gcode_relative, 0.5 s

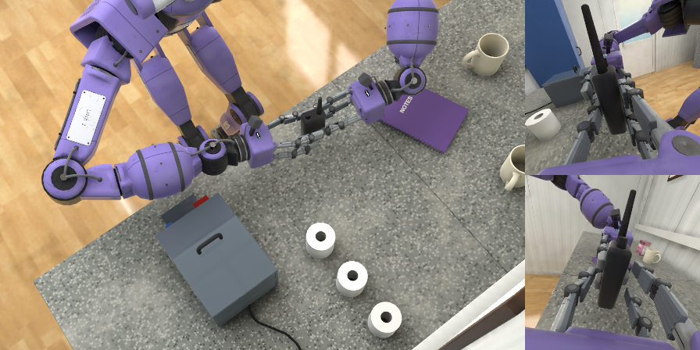R 507 60 956, 24 96 -17, 97 -24 0, 62. L 514 90 955, -24 -96 -17, -97 24 0, 33. Camera 1072 -406 2370, -34 20 -92, 59 81 -5

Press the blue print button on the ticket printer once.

T1 G91 G1 X-6.6 Y-25.3 Z4.2 A0.0 B0.0 C0.0 S61.5
T2 G91 G1 X0.2 Y-0.4 Z0.0 A0.0 B0.0 C0.0 S0.0
